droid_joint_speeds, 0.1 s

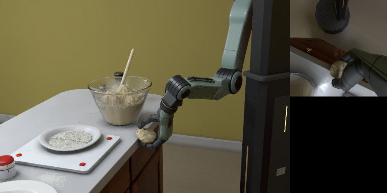R joints -113 14 91 -27 -97 -108, 33 514 7, 74 52 -43, -35 -24 -90, 40, tips 19 27 149, 27 86 150, 5 85 150, -16 86 146. Torso joints 745. Camera -1201 1069 587, 87 -39 -30, -42 -91 -3

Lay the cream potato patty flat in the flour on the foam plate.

[-0.22, -0.07, -0.09, -0.50, 0.18, 0.24, 0.66, 0.000, 0.000, 0.000, 0.000, 0.000, 0.000, 0.000, 0.000, 0.000, 0.000, 0.000, 0.000, 0.000]
